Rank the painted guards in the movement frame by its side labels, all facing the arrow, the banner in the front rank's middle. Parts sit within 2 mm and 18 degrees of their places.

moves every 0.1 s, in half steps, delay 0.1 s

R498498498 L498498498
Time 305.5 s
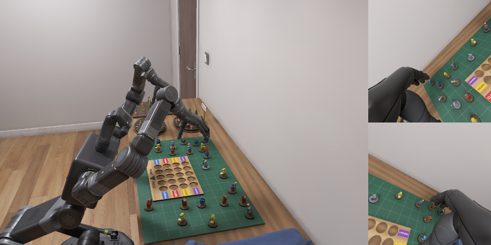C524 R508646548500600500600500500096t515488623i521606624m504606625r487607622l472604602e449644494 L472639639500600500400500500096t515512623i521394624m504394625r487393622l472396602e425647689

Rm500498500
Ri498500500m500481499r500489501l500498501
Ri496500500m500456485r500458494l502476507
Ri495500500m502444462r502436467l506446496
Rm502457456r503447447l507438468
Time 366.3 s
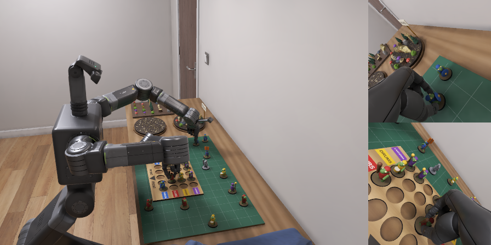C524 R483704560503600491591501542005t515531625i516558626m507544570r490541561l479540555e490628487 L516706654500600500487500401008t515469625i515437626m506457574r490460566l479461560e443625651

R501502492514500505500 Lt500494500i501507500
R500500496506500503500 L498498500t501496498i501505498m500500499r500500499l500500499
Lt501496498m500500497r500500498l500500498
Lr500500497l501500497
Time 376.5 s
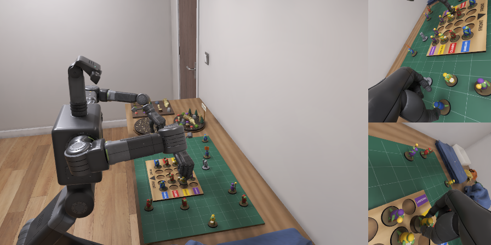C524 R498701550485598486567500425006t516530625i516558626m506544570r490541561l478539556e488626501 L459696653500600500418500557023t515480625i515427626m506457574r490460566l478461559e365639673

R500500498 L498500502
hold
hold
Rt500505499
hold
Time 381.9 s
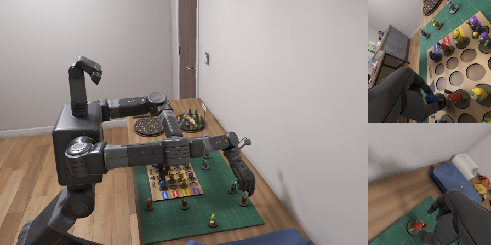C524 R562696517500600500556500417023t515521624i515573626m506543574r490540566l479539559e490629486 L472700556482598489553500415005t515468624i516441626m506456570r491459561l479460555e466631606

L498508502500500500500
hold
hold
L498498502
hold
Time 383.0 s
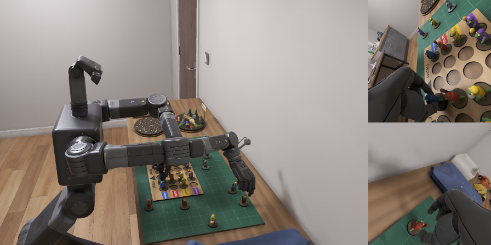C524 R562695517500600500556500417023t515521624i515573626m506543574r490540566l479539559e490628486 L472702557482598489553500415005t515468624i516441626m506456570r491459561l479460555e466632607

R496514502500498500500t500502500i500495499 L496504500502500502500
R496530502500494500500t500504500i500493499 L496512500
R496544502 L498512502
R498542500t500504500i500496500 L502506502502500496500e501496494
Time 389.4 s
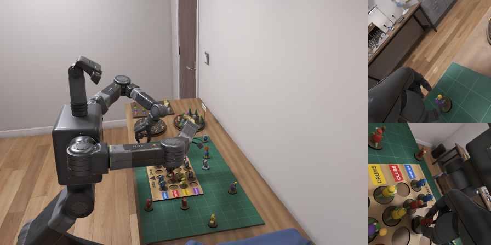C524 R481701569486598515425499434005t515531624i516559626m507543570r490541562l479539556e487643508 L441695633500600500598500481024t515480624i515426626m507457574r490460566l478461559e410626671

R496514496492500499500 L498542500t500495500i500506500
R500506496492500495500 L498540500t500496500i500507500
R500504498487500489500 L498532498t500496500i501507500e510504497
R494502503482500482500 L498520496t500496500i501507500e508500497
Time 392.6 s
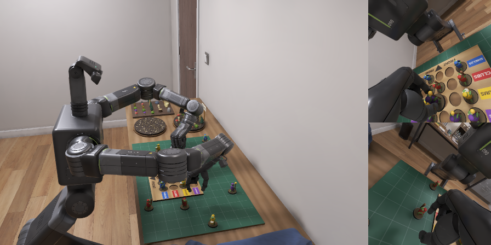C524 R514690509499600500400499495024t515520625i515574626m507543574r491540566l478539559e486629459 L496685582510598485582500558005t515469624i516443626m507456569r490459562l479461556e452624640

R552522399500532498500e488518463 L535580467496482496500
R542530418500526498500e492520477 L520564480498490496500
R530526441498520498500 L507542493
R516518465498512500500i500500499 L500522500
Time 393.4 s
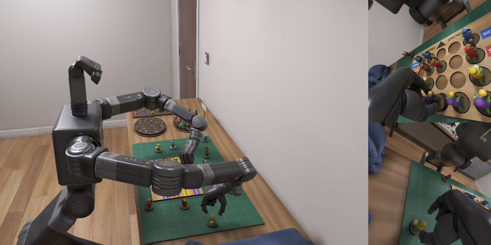C524 R525697487499600500402499519024t515520625i515573625m507543574r491540566l478539559e484634453 L503701575514598485575500566005t515469624i516443626m507456569r490459562l479461556e455632635

hold
hold
R498498504 L498498502
R495498506 L496498504
hold
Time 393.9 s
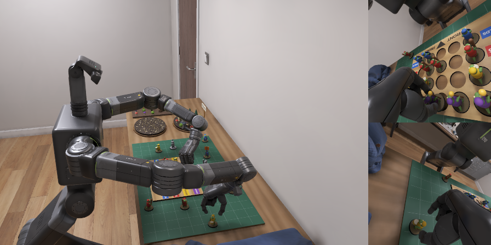C524 R525697487500600500402500519024t515520625i515574625m507543574r491540566l478539559e484634453 L503702575514598485575499566005t515469624i516443626m507456569r490459562l479461556e455632636

hold
hold
R498510500500512498500t500504500i500498500 L498504504496496502500
R498524502500520498500t500506500i500496500 L495510506492494501500
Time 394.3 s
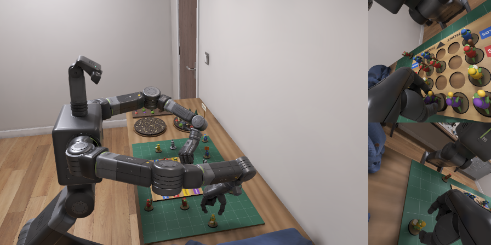C524 R525697487500600500402500520024t515520625i515574625m507543574r491540566l478539559e484634453 L503702576514598485575500566005t515469624i516443626m507456569r490459562l479461556e455632636

R498534502500520500500i500496500 L493512507494496501500
R498534502t500505500i500496500 L493506505502498504500
R498528500500504500500t500505500i500496500 L498504500511500511500
R498516500t500505500i500496500 L505504492520500518500
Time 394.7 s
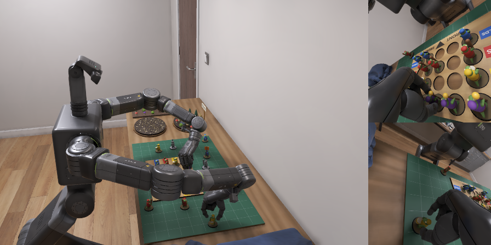C524 R525704487500600500405500530015t515526625i515569625m507543574r491540566l478539559e484637452 L502704577512598483573503568005t515469624i516442626m507456569r490459562l479461556e454635637

R498506500t500505500i500496500 L507504489520500520500
Rt500505500i500496500 L507502491519500516500t502494499l500499499
Rt500505500i500495500 L502502496511500509500
Rt500505500i500495500
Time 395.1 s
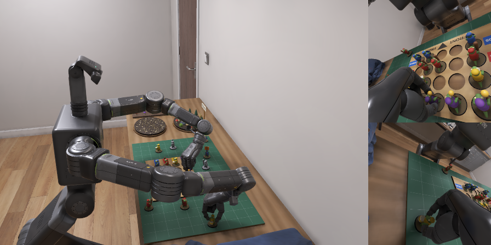C524 R525706487500600500405500530007t515532625i515565625m507543574r491540566l478539559e484638452 L503705575500600496573503569005t515469624i516442626m507456569r490459562l478460556e459635627

Rt500505500i501495500
Rt500504499i500497499
Rt500504498m500500498r499500498l501500499
R498492502i500497499m500500497r499500497l501500498 Lt501497499i501503499
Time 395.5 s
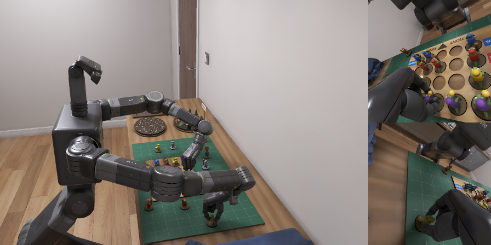C524 R525705487500600500405500530004t515534625i515563626m507543574r490540565l479539559e484638452 L503705575500600497573503569005t515469625i516442626m507456569r490459562l478460555e460635626

R498480502 Lt500501500i500501500
R495460510500504500500m500500497r500500498l500500498e498480496 Li500499500
R488440523502508498500e495468487 Lt500502500i499498500
R479420546504516498500e492462483 L498492502t500502500
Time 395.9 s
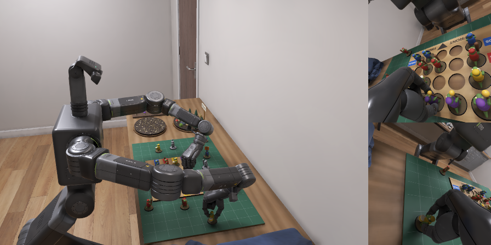C524 R525699489500600500405500532004t515534624i515563626m507544570r490540562l479539557e483635451 L503705575499600497573503569007t515471625i516441626m507456569r490459562l478460555e460635626

R469402571504524498500e488458481 L498480502t500503500i499497500
R461414593506534499500e490464483 L493460507498498500500t500508500i499490500m500500502r500500502l500500501e495472510
R453442610506540497500e489476485 L484440519500492500500t500510500i499486499l500500502
R450472620508542497500e495490491 L472436539500484500500t501507500i500489499m500501503r500501503
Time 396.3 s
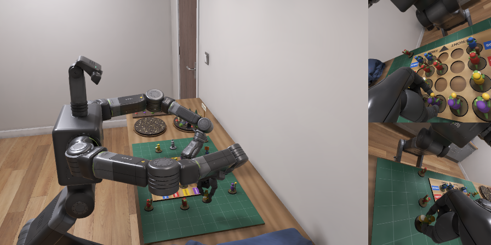C524 R519685503502600503412500548004t515535624i515563626m507543570r490540562l479539556e482629448 L503700576500600496572503569015t515476625i515435626m507456570r490459563l478460556e460633627

R448490621509542495500e498492498 L458450558500478500500t500502500m500500502r500500502l500500502
R447498623509544495500e502494504 L446470579500470500500m499500502r500500502
R449498626507544493500e505490513 L437482590502464500500t500499500m499500502l501500501
R447500623507544493500e510486523 L432494598502462500500
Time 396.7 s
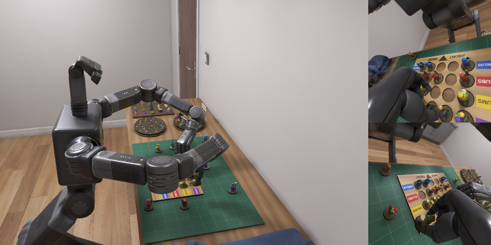C524 R510683526507600506430500571004t515535624i515563626m507543570r490540562l479539556e481626447 L495692588501600497559502580023t515480625i515427625m506457573r490459565l478460558e450624641

R447500623507544493500e515482536 L430498599502462500500m500500501l501501501
R447500623507544493500e517470550 L430498599502460500500
R449500624507544491500e519452568 L430500598502460502500
R452518618505542490500e517446588 L430498598500460502500
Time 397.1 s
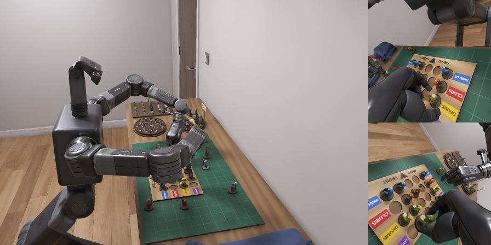C524 R500683550513599506454501589004t515535624i515563626m507543570r490540562l479539556e484622453 L481691607501600499536501593023t515480625i515426625m506457574r490459566l479461559e430622660

R455554608505538492500e516446604 L430498598502462502500
R463578587505530494500 L434504594502464502500
R474580562505522494500 L441514585502466500500
R484564537503512494500e505494569 L451524565502472500500
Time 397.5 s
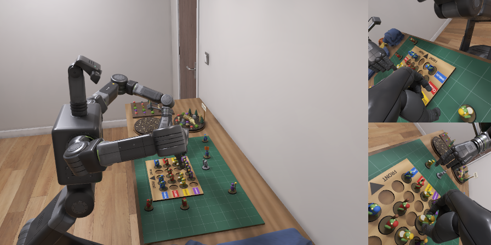C524 R492693570519598504476500597004t515535624i515563626m507543570r490540562l479539556e486612472 L468692627501600499511501599023t515480625i515426625m506457574r490459566l479461559e406624672

R492544515e507514535 L463524547502480502500
R498524502e507524507 L477516526502488502500
R502508496e504512504 L491506511
hold
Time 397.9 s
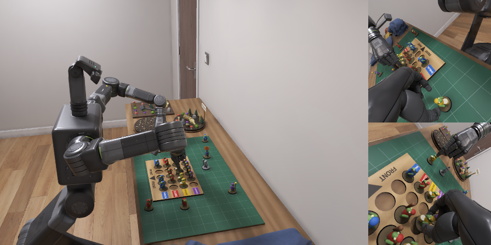C524 R491701573521598504479500598004t515535624i515563626m507543570r490540562l479539556e487613481 L462697635500600500498500600023t515480625i515426625m506457574r490459566l479461559e393629675

hold
hold
hold
hold
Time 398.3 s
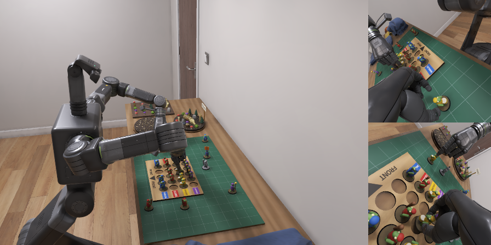C524 R491701573521598504479500598004t515535624i515563626m507543570r490540562l479539556e488613481 L462697636500600500498500600023t515480625i515426625m506457574r490459566l479461559e393628675

L500496496
R501496494 L501494494
R501496494500502500500
hold
R498498498
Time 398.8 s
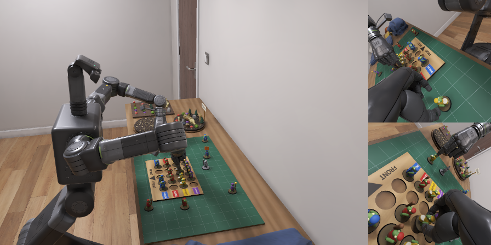C524 R491701573521598504479500598004t515535624i515563626m507543570r490540562l479539556e488613481 L462696635500600500498500600023t515480625i515426625m506457574r490459566l479461559e393628674

L498498498
R498500498500498500500 L498500498t500497500i500501500
R498506496500492502500 L498512498t500494500i500504500e500514500
R499512494498484504500 L498524498500502500500e502520500
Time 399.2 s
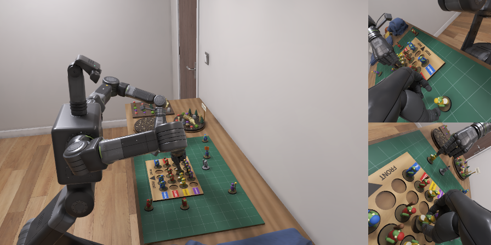C524 R491701573521598504479500598004t515535624i515563626m507543570r490540562l479539556e488614480 L462697635500600500498500600022t515478625i515427625m506457574r490459566l479461559e393628675

R495514491497486506500 L498534498t500495500i500504500
R492506495497492506500 L498534498t500495500i500504500
R498504498496500516500 L498528498t500495500i500504500
R506504501493500525500 L496520498t500495500i500504500
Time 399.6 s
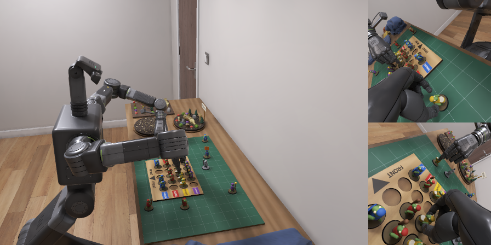C524 R490704572516599504472501596004t515535624i515563626m507543570r490540562l479539556e489621478 L462704635500600500499500600013t515472625i515431625m506457574r490459566l479461559e395631675

R512506501491500527500 Lt500496500i500504500
R510504501494500523500 L500502498t500495500i500504500
R506500501497500514500 Lt500495500i500504500
R500498498499500506500 Lt500495500i500504500
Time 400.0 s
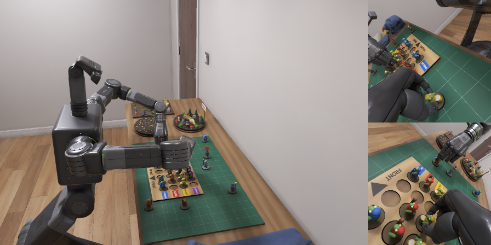C524 R492705572501600499472501596004t515534624i515563626m507543570r490540562l479539556e490629478 L462706635500600500499500600006t515467625i516435625m506457574r490459566l479461559e395632675

R498498498 Lt500499500i500501500
Lt500497499i500504499m500500499r500500499l500500499
Lm500500498r500500498l500500498
L498498498t500495499i500505499m500500497r500500497
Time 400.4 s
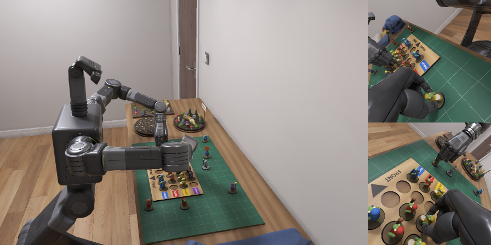C524 R492705572498600499472501596004t515534624i515563626m507543570r490540562l479539556e490630478 L462706635500600500499500600004t515465625i516436626m506457574r490459566l479461559e395632675

Lm500500497l501500498
L496498498r500499498
Lm500500498
hold
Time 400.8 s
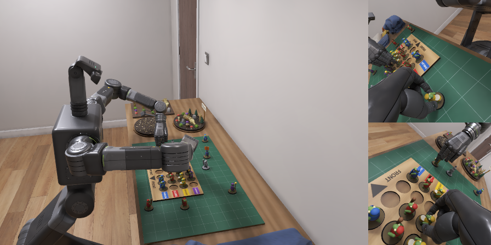C524 R492705572498600499472501596004t515534624i515563626m507543570r490540562l479539556e490630478 L462706635500600500499500600003t515465625i515437626m506457570r490459563l479461557e395632675

hold
Rt500501500i500498500 L498488498
Rt500501500i500499500 L498474498
Rt500499500i500501500 L503450490500498498500
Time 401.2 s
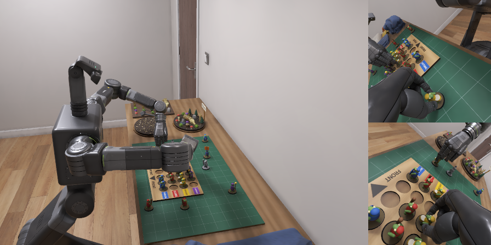C524 R492705572498600499472501596004t515534624i515563626m507543570r490540562l479539556e490630478 L462705635500600500499500600003t515465625i515437626m506457569r490459562l479461556e395632675

R498496498t500499500i500502500 L508432481500496498500
R498486498t500498500i500503500e500488504 L515424467500492496500
R498472496500498500500t500497500i499503500e498480498 L521430456500488496500
R493452487500488500500t501491500i500508500m500500502r500500501l500500501e497478490 L526452442501486494500
